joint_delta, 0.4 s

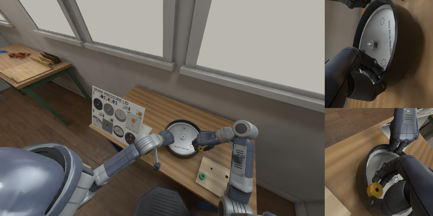R joints 18 16 -14 105 46 -115 -73, 375 -129 984, 0 0 -100, -1 100 0, 24, tips 15 26 124, 24 65 125, 6 64 126, -10 43 56, -22 41 51. L joints 87 21 -124 118 8 -63 -23, 392 67 943, 36 21 -91, -50 87 0, 0, tips 15 -40 124, 24 -54 125, 6 -53 125, -10 -42 56, -22 -42 51. Torso joints 697. Base. Camera 110 18 1557, 65 15 -74, 23 -97 0

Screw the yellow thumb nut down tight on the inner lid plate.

R585609312409618501462485t501520494i499490497m500490496r500500500l500500500 L500499500500499500500500t501482493i498507497m499509495r500500500l501501500 B500500500
